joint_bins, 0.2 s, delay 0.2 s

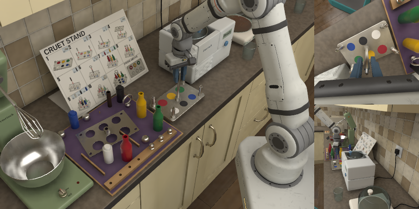R joints 52 26 111 0 44 -169, 364 -383 135, 0 0 -100, 89 46 0, 20. Torso joints 580. Base. Camera 449 650 1011, 0 -71 -70, -100 -1 1

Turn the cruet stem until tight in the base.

128 128 128 129 128 189 0 128 128 128 128
